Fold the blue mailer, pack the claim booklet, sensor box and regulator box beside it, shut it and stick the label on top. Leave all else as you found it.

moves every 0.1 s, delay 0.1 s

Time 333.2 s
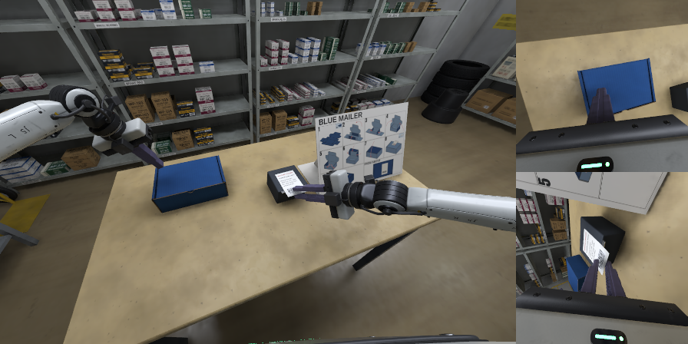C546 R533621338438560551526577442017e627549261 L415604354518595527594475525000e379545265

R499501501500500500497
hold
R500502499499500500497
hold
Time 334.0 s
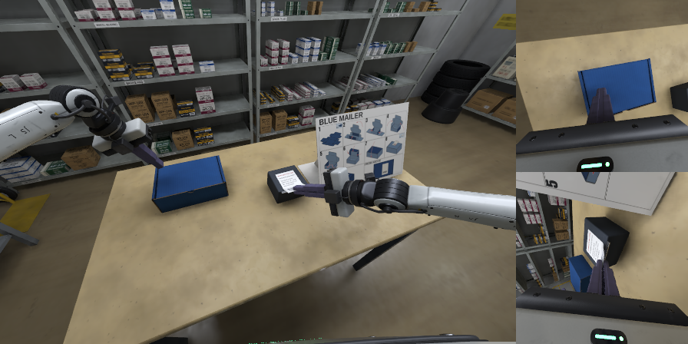C546 R532618339438559552525578443001e628548261 L416604354518595527594475525000e379545265

R498460500 L503500506
R493448502e502478499 L509500516
R478452504e494483512 L513500520
R457471507499500501500e481493532 L511500517
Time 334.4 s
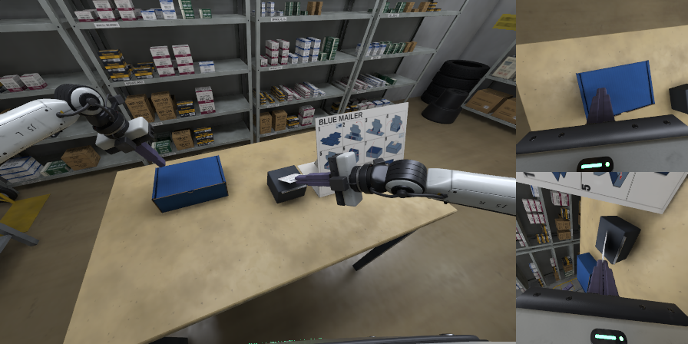C546 R531602339438559552526578442000e629541259 L417604358518595527594475525000e382545268

R442488511 L507501512
R436496512500501501500
R435500511
R436501511500501501500
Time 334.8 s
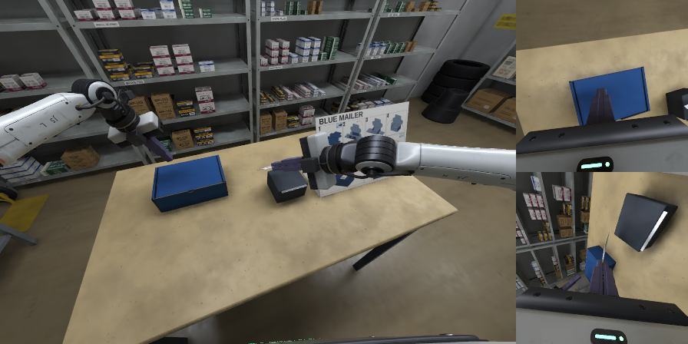C546 R509594343438559551525577441000e617541276 L421604363518595526594475525000e387545273

R436502512500501501500e446511538
R436502512500501501500e442510533
R436502511500501501500e441509527
R436502511500502501500e441508521
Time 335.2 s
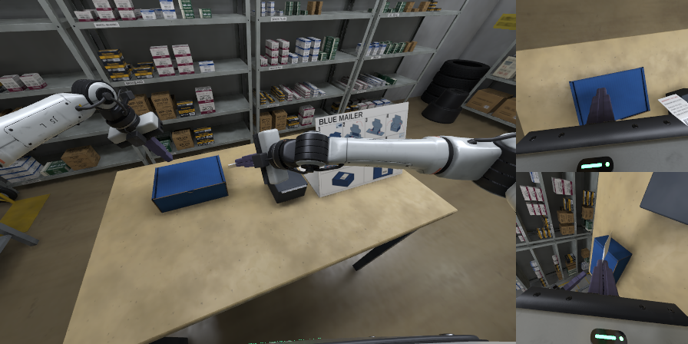C546 R481594348438559552524577441000e594546293 L421604363518595527594475525000e386545273

R437502511e437507516
R438502511500501501500e439506510
R446502510e444504505
R457502508
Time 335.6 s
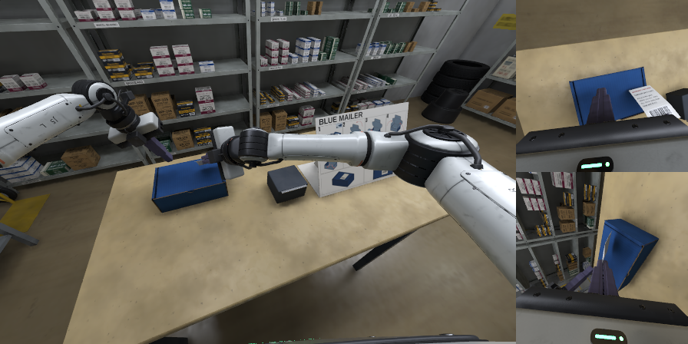C546 R453595353439559552522577440000e568548300 L421604363518595527594475525000e386545273

R472501506
R488500503
hold
hold
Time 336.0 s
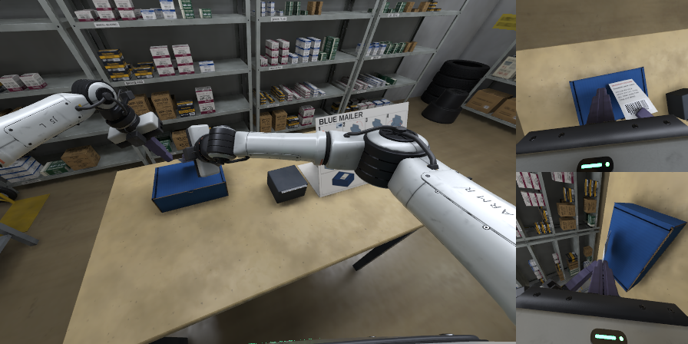C546 R440595355439559553522577440000e554549300 L421604363518595527594475525000e386545273

hold
hold
R501514497 L508503504
R502528494 L517505508
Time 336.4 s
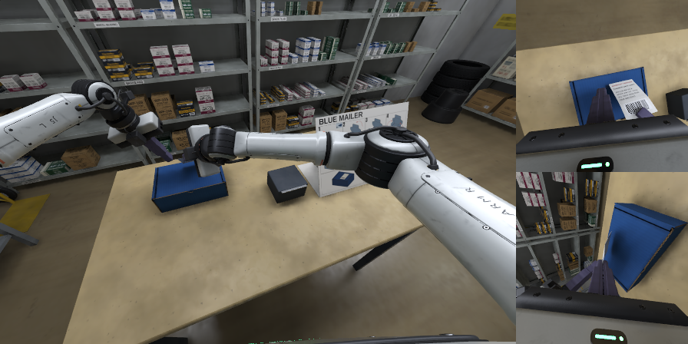C546 R440595355438559553522577440000e554549300 L421604363518595527594475525000e386545273

R503534491 L524507512
R504532490 L526508513
R504527489 L528509514501499500500
R503520491 L528510514
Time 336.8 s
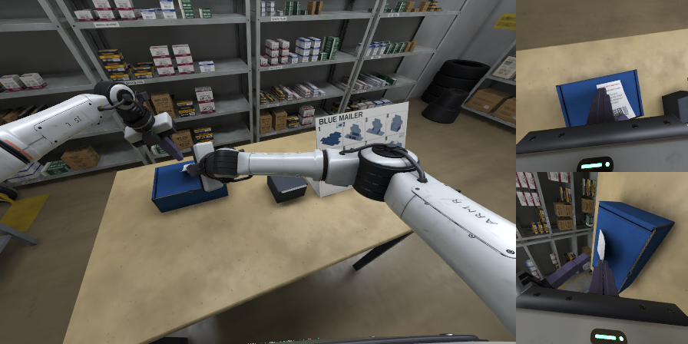C546 R441608351438559553522577440000e555557299 L430607367518595526594475525000e393546278

R502511494 L518513509
R501505497 L506514503
R500502498 L500509500
L500503500500500500500
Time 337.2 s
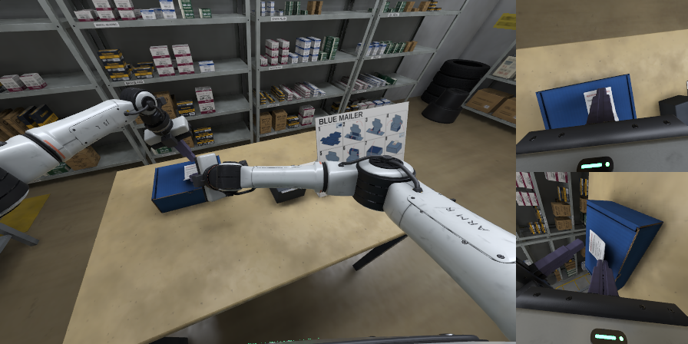C546 R442614349438558553522577440000e556562298 L438612371518595527593475526000e399548282

L500500500
hold
hold
hold
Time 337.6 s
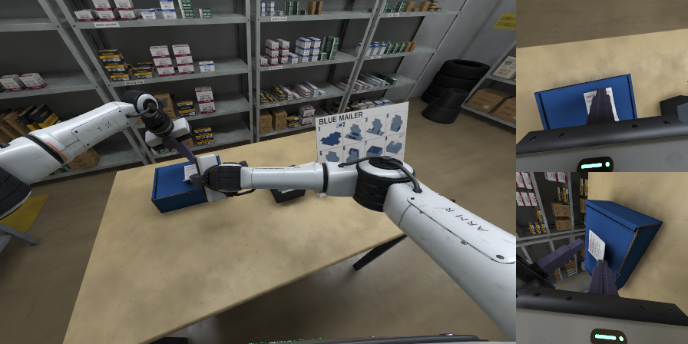C546 R442614349439559553522577440000e556562298 L438613371518595527593475526000e399549282

R500500500500499500513 L500509500
L500517500
R500500500 L500518500
R500499499 L500512500
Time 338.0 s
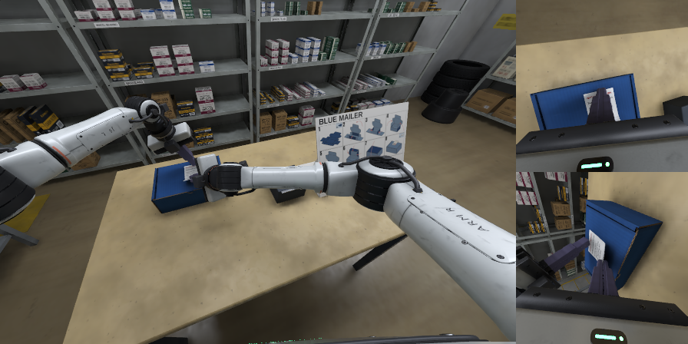C546 R442614348438559552522577440000e556562298 L438618371518595527593475526000e399550282

R502496495 L500509500
R504494489 L500507500
R509489482 L500500499
R514486477 L501494497
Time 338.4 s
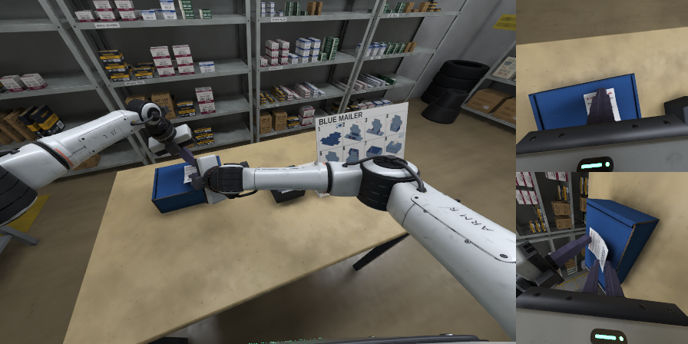C546 R444612345438558552522577440013e558562298 L438618371518594527593475526000e400551282

R521482481e524491502 L505493484
R527480488e528486502 L509496472
R530477497e531483501 L507507477
R531475503e532482499 L503514491
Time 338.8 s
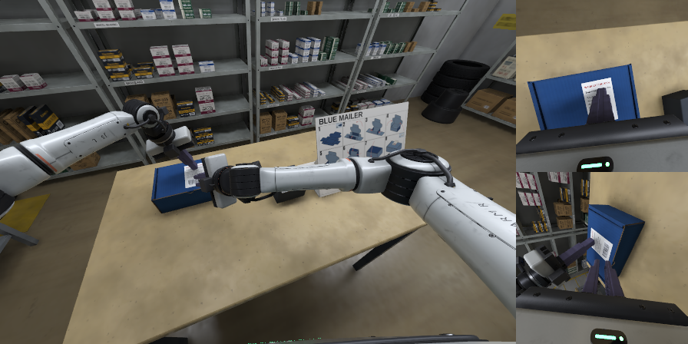C546 R453604338438558553522577440013e568558298 L440616363518594528593475526000e394551279

R529473507e527478499 L501512499
R525472509 L500507500
R522475509 L500500499
R519476508 L502494496
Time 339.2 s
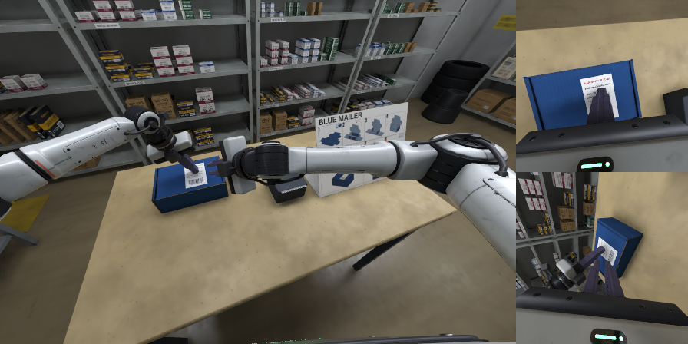C546 R465592340438558553522577440013e581550298 L440619362518594528593475526000e393552278

R515478505 L506493483
R511481503 L510496472
R506490502 L507507478
L503514491e497502497
